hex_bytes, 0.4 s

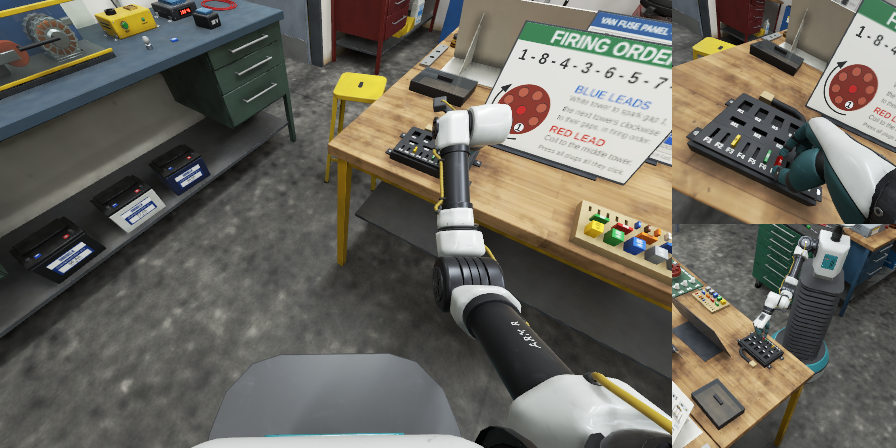R 298 481 577, -22 96 15, 56 0 83, 6, tips 15 32 124, 15 63 125, 7 44 66, -10 41 60, -21 40 54. Base. Camera 530, 0 81 59, 100 0 0

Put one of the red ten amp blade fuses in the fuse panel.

8367F8769800800800FFF800800800800800800800800800800800800800800800800800800
